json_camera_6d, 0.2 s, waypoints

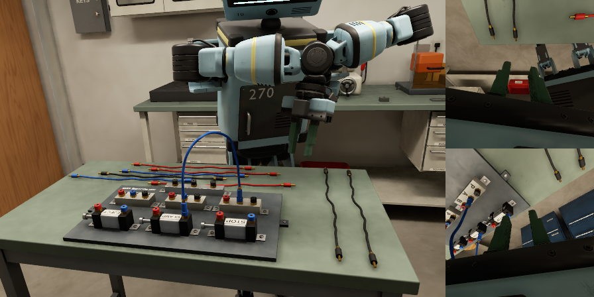R 182 3 752, -15 98 10, 77 18 -61, 30. L 310 -97 1016, 20 79 58, -88 -12 47, 30. Base. Camera 478, -6 -94 -34
{"right": {"position": [0.182, 0.003, 0.752], "rotation": [0.617, 0.012, 0.787, 0.773, 0.178, -0.609], "gripper": 0.030}, "left": {"position": [0.310, -0.097, 1.016], "rotation": [-0.439, 0.604, -0.665, -0.875, -0.120, 0.468], "gripper": 0.030}, "base": [0.000, 0.000, 0.000]}

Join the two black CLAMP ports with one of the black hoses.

{"right": {"position": [0.208, 0.045, 0.743], "rotation": [0.515, 0.111, 0.850, 0.839, 0.138, -0.526], "gripper": 0.030}, "left": {"position": [0.327, -0.068, 1.038], "rotation": [-0.347, 0.700, -0.624, -0.910, -0.092, 0.403], "gripper": 0.030}, "base": [0.000, 0.000, 0.000]}
